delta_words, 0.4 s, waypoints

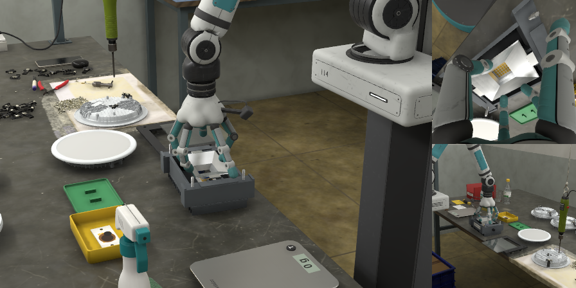R -30 637 1413, 0 100 0, -95 0 -31, 72, tips 0 -45 146, 105 -34 136, 26 35 146, -26 35 146, -111 -36 130. Camera 716, 0 39 92, 100 0 0

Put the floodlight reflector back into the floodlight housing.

R down 9 tipaway 0 close 15t500503499i506499493m500498500r499497499l499500499
